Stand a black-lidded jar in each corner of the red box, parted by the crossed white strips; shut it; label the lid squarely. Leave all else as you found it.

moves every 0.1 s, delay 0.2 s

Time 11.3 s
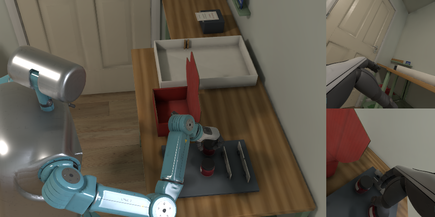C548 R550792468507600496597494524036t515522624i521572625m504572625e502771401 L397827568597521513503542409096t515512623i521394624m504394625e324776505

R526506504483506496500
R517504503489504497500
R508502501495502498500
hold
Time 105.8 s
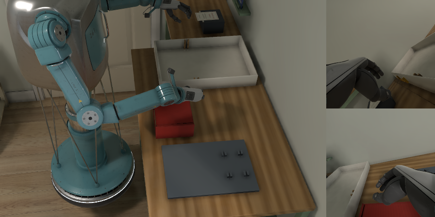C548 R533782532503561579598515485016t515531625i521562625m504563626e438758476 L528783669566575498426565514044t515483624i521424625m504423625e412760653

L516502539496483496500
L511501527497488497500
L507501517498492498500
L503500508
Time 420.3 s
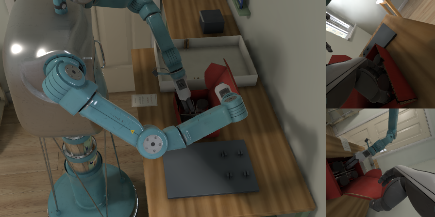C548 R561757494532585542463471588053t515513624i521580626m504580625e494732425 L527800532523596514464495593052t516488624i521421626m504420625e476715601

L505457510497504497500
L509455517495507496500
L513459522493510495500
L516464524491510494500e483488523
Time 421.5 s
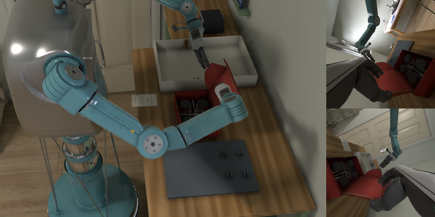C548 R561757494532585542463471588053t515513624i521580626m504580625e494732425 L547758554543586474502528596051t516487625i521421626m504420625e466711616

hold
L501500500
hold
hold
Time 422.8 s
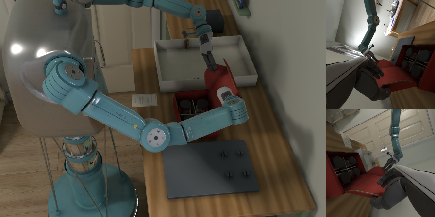C548 R564767500532585542463471588041t515519624i521574625m504576625e496733433 L554767550545585472505529596040t515480624i521426625m504425625e471717607

R485502507496505494500 L484502489508493494500e492484518
R481500505495506493500 L482502488509492493500
R480500505495506492500t500501500 L482503488508492493500
R484501505496505493500 L486503490507493494500
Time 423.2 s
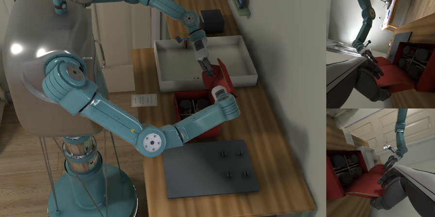C548 R559768502541584535467478592043t515517624i521575625m504575625e490738428 L549768546554583486498518598043t515483624i521425625m504424625e468712614

R489501504498504495500 L490502493504495496500e507473500
R491502503498504497500t501502500 L490503494503497498500e504485499
R491502503498503497500t501503500 L490505494504497498500t500498500e501496500
R489503504497504495500e494504492 L489506492505497497500t500498501e497511501
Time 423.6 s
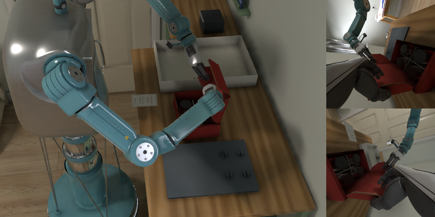C548 R554769503550582528472485595044t515517624i521575625m504575625e486742423 L544769543560580497491511599043t515483624i521425625m504424625e469701615

R486505505496505493500 L489507490506495495500e490531502
R483507507495506492500t500503500 L490507492507494494500
R482508508494506492500 L493505495506495495500t501497500
R485507507495505493500t500504500 L496503497503497497500
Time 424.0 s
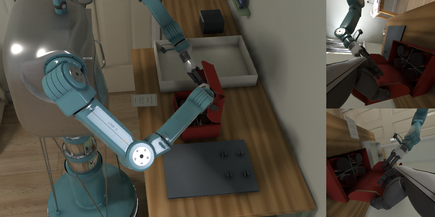C548 R549770505559578520477493597044t515517625i521575625m504575625e482744420 L540772540564576507486503599043t515483625i521425625m504424625e467710615

R489506505497504495500 L499501498501498498500
R494504503498502497500t501505499 Lt500497499
R497502502499501499500t502505499 L500500500
hold
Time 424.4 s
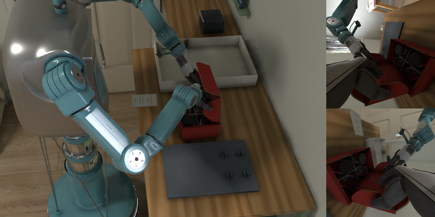C548 R545772506566574512483500598043t514518625i521575625m504575625e478748421 L539772539566574512482500598042t516482625i521425625m504424625e465715614

Lt499498499
hold
Rt501502500i500498500m500498500 Lt499499500i500502500m500502500
R500500499t501500500i500495500m500495500 L500500501t499500500i500505500m500504500
R500500498500500501500i500495500 L499499502500501501500m500504500
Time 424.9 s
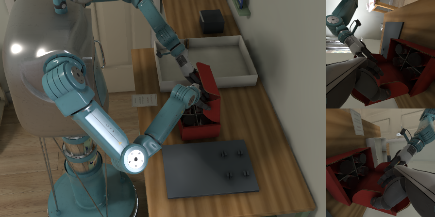C548 R544773506566574511483500599041t515519624i521575625m504575625e478748421 L539773539566574512482500598041t515482624i521425625m504425625e465715614

R500500497499500502500i500495500m500495500 L499499502500501502500i500505500m500504500
R501499497499500502500t500501500i500495500m500495500 L500500502500500503500i500505500m500504500
R501500497499500503500t500501500i500495500m500495500 L500500503500500503500i500505500m500504500
R500500498499500504500i500495500m500495500 L499500503500500503500i500505500m500504500
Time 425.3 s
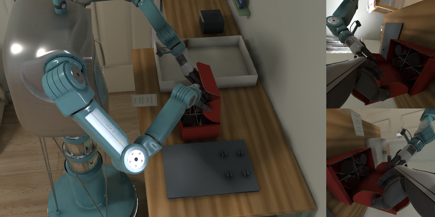C548 R544773505565576511483500599036t515517624i521568625m504568625e478747421 L539772540564576511483500599036t515482624i521432625m504430625e466713615

R500500498499500504500i500495500m500495500 L500499503500500504500t501500500i500505500m500504500
R500499498500499504500i500495500m500495500 L500500502499500505500i500505500m500504500
R501500497499499504500i500494500m500495500 L500500502499501505500i500505500m500504500
R501500498499500504500i500494500m500495500 L500500502500501504500t500499500i500505500m500504500
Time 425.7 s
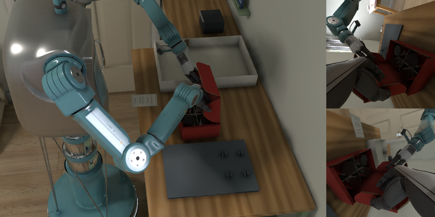C548 R544773504560580511482500598030t514517624i521561626m504561625e480746421 L538773541560580510483500599030t515483624i521439625m504436625e467709615

R500500499499500504500i500494500m500495500 L500499502500500504500i500505500m500504500
R500500498499500504500i500494500m500495500 L500500502500500503500i500505500m500504500
R501500497i500494500m500495500 L500500502500500503500i500506500m500504500
R501500497500500502500m500495500 L500500502i500506500m500504500
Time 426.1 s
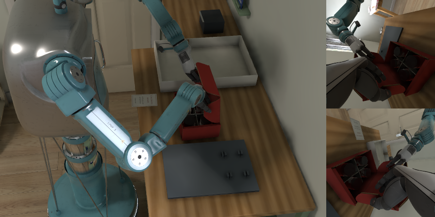C548 R545773504556583509482501598023t514517624i521555626m504556625e482745421 L538773542556582510484499599026t515483624i521444626m504440625e468706615

Rt501507500i500497499m500500499 L499500502m500504500
R500500499t501513498i499495497m500500498 Lm500505500
R497502499500500497500t502519497i499492496m500498498 L496502500500501498500m500505500
R493504499501500494500t502520495i499491495m500496498 L493505499501501494500t500495500i500502499m500499500
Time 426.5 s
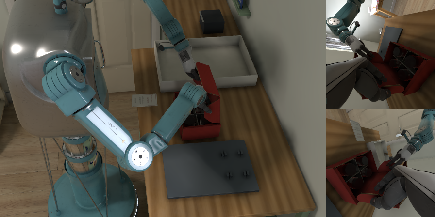C548 R545773503554583509482501598011t515524624i521548624m504553624e482744421 L538773543555583510484499599019t515483624i521450626m504446625e469705615

R489508499502500489500 L489508498502500489500t501490499i499505498m500499499
R486510499502500486500t501514496i499492497m500495499 L487510498502500486500t501484498i499509497m500501499
R484513499502500482500i499491497 L485514498502500482500t502480495i499511495m500505497
R484516498503500480500i499490496m500496499 L485516498503500480500t501483496i499509496
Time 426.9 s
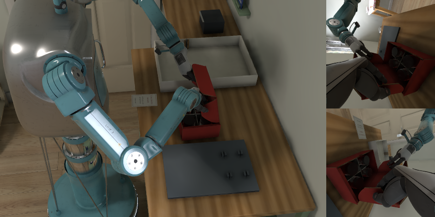C548 R541775502565575511482501598000t516532623i521545623m504548622e475748417 L534775542565575511485499599009t515475624i521455624m504446624e463714617

R484519498504499478500t501515496i498489495m501496500 L484518497503500478500t501485496i498508496m501506499
R486521498504499478500t501516495 L486520497503500477500t501484496m501505500
R487522498503500478500t501517495m500497500 L487521497503500478500i497509496m500505500e459547488
R489523498503500479500 L489521498504500479500t502483495m500504499e459543483
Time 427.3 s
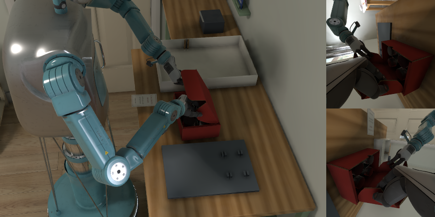C548 R536781501584553515482501598000t516531623i522543623m505544623e460755413 L529782541584553514484499599000t515470623i521457623m505453623e448734616

R492521499502500481500 L492519498503500481500i498511494m500503499e460539479
R494519499502500484500 L494517499503500483500t502483495i499510495e461534476
R496515500502500488500 L496513499503500487500
R498511500501500492500 L497509499502500492500
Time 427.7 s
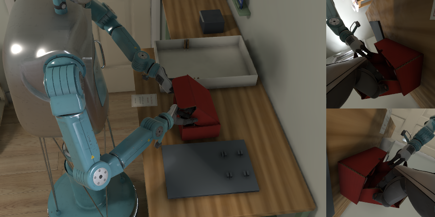C548 R532789500595526517482502598000t516530624i522543623m504544623e446760415 L526789541595526516483499599000t516469624i521457623m505455623e432750608

L499505499501500496500
L500502500
hold
hold
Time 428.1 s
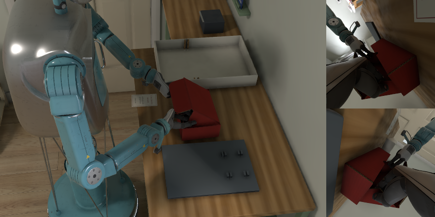C548 R532791500596521517482502598000t516530624i522543623m504544623e443762417 L525791541596521517483499599000t515469624i520456623m504455623e426755603

hold
R500501500t502514496i497492496
Rt501506499i499497499m500499500
Rt500499500i500501500m500501500
Rm500502500
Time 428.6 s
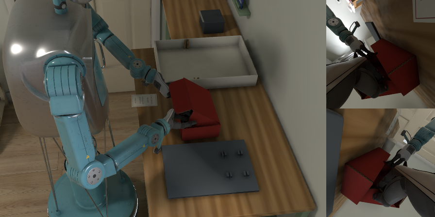C548 R532791500596521517482502598000t516529624i523543623m504544623e443762417 L525791541596521517483499599000t515469624i520456623m504455623e426755603

Rt500499500i500502501m500503500
Rt500499499i500503501m500503500
Rt500496500i500506501m499506501
Rt500491500i501516501m499518502
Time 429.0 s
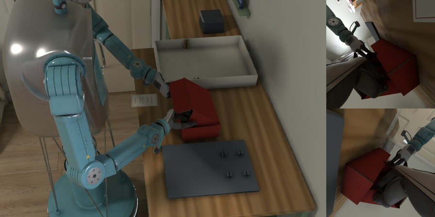C548 R532791500596521517482502598005t515527624i523546624m504547623e443762417 L525791541596521517483499599000t515469624i520456623m504455623e426755604

R499499498t500487500i501523502m500522502
R497499496t500485500i500525501m501523501
R491499492t500484500i499521500m501520500
R484498488t500483500i498523499m500517500
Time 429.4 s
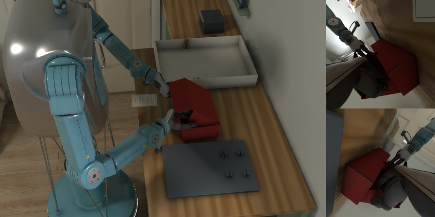C548 R531791500596521517482502598039t515514624i523566626m504569625e443761416 L525791541596521517483499599000t515469624i520456623m504455623e426755604

R477496482t500489500m500514500
R474496477t500496500
R480496471500501500500t500501500i500503500
R489496467501501501500t500503500
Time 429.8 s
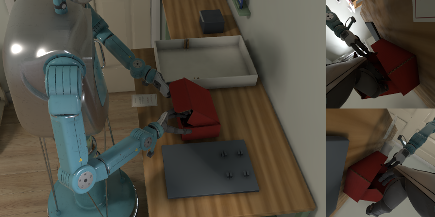C548 R523789493596521517482502598074t515499624i521588625m504588625e434759409 L525791541596521517483499599000t515469624i520456623m504455623e426755604

R500493466503504505500t500504500
R509490469506507510500t500504500
R516487477509511517500
R521483486511514522500
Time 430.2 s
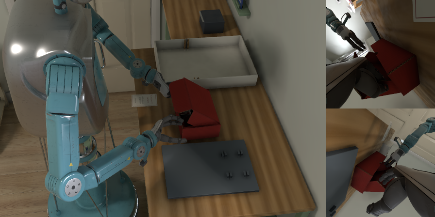C548 R522786478595530512489495599071t515503624i521589625m504589625e431753400 L525791541596521517483499599000t515469624i520456623m504455623e426755604

R525481493513516526500 Lt501484495i499511494m500503499
R527481497514518527500e515516525
R528481500515518528500e521519533
R528483503515518528500
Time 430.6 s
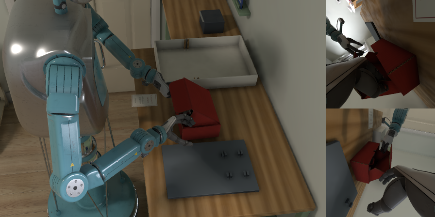C548 R531781475581558501514480597070t515504624i521589625m504589625e436756404 L525791541596521517483499599000t515469624i520456623m504456623e426755604

R530485505514518529500
R530488508514518529500
R529490511514518528500
R528493513515518528500
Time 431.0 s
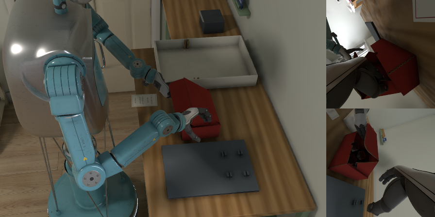C548 R542775477551586498547473584070t515504624i521589625m504589625e450761420 L525791541596521517483499599000t515469624i521456623m504456623e426755604

R527495515515518528500
R526498518514517528500e545483524
R524501520514517528500e544478513
R522503520514518528500e540476510
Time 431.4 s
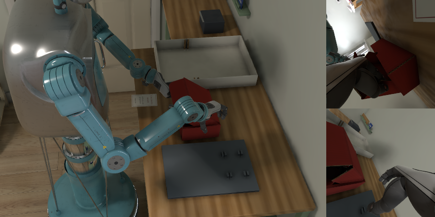C548 R551774484513599510575484564070t515504624i521589625m504589625e469758434 L525791541596521517483499599000t515469624i521456623m504456623e426755604

R518506522515518528500e535476509
R515509524515518528500e531475507
R513512523515518528500e527475506
R510514522514518528500e522478512 Lm501504498
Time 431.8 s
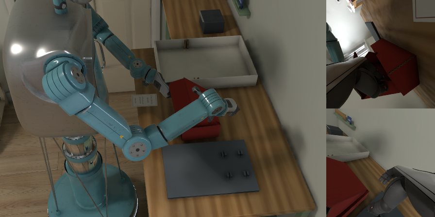C548 R558776494478593530591508541070t515504624i521589625m504589625e484747438 L525791541596521517483499599000t515469624i521456623m504456623e426755604

R507516521514518528500
R503518522514518528500
R500520521515518527500
R497522520514518526500
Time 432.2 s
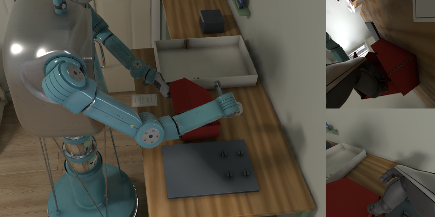C548 R560781504455570556589540523070t515504624i521589625m504589625e492739446 L525791541596521517483499599000t515469624i521456623m505456623e426755604

R493521520512516524500
R492518521509512519500
R492514520506508512500
R492511517503505507500
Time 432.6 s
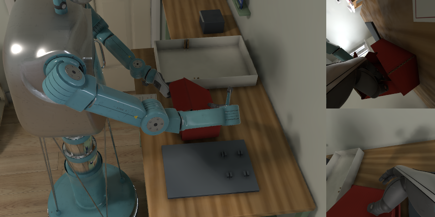C548 R557789515450540577574566513070t515504624i521589625m504589625e495734455 L525791541596521517483499599000t515469624i521456623m505456623e426755604

R492508513
R494506509
R496504505
R497504501500500500500
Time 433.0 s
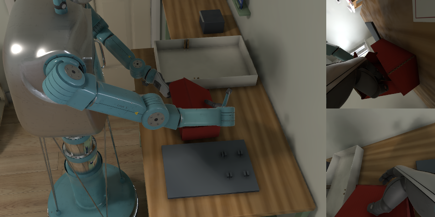C548 R554791520451536579571569512070t515504624i521589625m504589625e494735458 L525791541596521517483499599000t515469624i521456623m505456623e426755604

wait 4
Lt501488497i499508497m500503498
Lt500496499i500503499m500501499
Lt500501500i500499500m500499500
Rt499500501 Lt500501500i500498500
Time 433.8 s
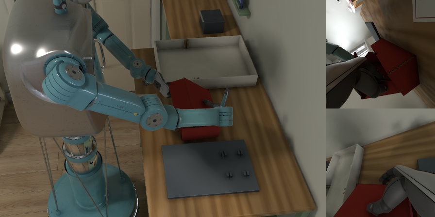C548 R553792520451536579571569512070t516504624i521589625m504590625e493736458 L525791541596521517483499599000t515470624i521456623m505456623e426755604

Lt500501499i500495501m500498500
Rt498501500 Lt500501499i500496500m500497500
Rm500499500 Lt500504500i501489501m500492501
Rt499501500i500497500 Li501480500m500487501
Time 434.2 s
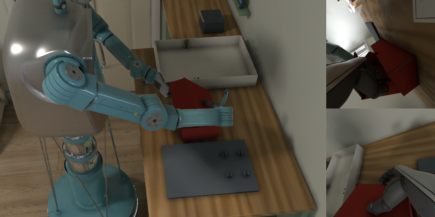C548 R553792520451536579571569512070t516504625i521589625m504590625e493735458 L525791541596521517483499599002t515473624i521456623m505454623e426755604

Rt499505500i500495500m500497500 Lt500502501i501483501m499487502
Rt499504500m500498500 Lt500498500i500490501
Rm500497500 Lt500496500m499496501
Ri500498500m500497500 L498500501t500495500
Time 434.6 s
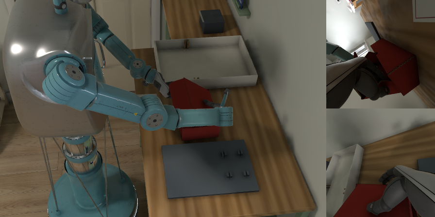C548 R553792520451536579571569512067t516506625i521586625m504589625e493735458 L525791541596521517483499599021t515476624i522439624m505441625e426755604

Ri500499500 L496499503t500495500m500499500
Rt499501500m500497500 L489498503
Rt499500500 L480497503
Ri500501500 L469496501500500501500
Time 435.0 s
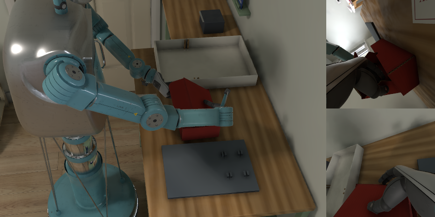C548 R553792520451536579571569512064t516507625i521584625m504588625e493735458 L523790542596521517483499599017t515470624i521438625m504438625e424754605

L463494499499500503500
L459492495498501506500
Rt499499500m500498500 L458492493497501510500
L463496491495502516500
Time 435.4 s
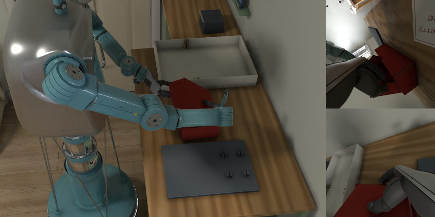C548 R553792520451536579571569512064t516507625i521584625m504588625e493735458 L511789541596524516484499599016t515469624i521438625m504438625e417751610

L471501488493502522500
R499501500501500497500e495508493 L481506484492503527500
R498502500501500494500 L488511481491503530500
R496504499502500489500 L494513479491503531500
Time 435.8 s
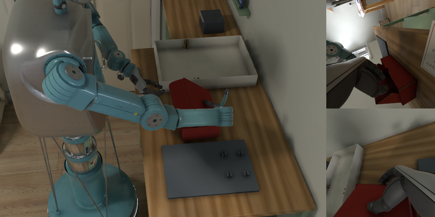C548 R553792520451536579571569512065t516506625i521584625m504588625e493736457 L497789536587548511486503599016t515469624i521438625m504438625e420745617

R494505499503500484500 L499513479490503532500
R492506498503500482500t498499500i500504500m500503500 L504512481490504533500
R493506498503500482500 L507511482490504533500
R494505499502500486500m500502500 L509512485491503531500
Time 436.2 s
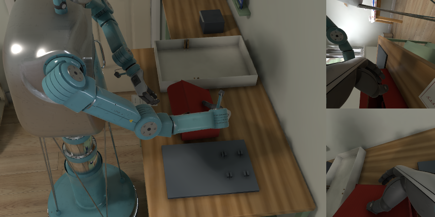C548 R552793520458542581582555514065t518506625i521585625m504586625e484747452 L494795528558581499487511599016t515469624i521438625m504438625e439739616

R496504499501500490500t496498500i500502500 L509512486491503528500e558464485
L508511489493502522500e556459482
Rt495497499 L510508496496500515500e545463481
Rt494497499 L510508500498499511500e522485487
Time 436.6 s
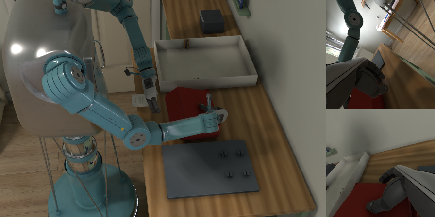C548 R551795519466546582590540516068t519506625i521589625m504589625e478752450 L495801521521597485487518597016t515469624i521438625m504438625e462726611

R499502499500501499500 L508506499498500509500e504505493
Rt493498499 L504504497497501507500e496513495
L503502497498501505500e497509497
hold
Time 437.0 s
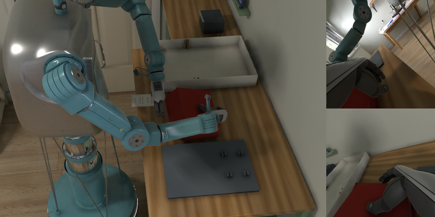C548 R551795519467546582591539515070t517504624i521589625m504589625e478753449 L499804520506598481484520597016t515469624i521438625m504438625e467724607

Rt494499500
hold
hold
Rt495500500 L502499500
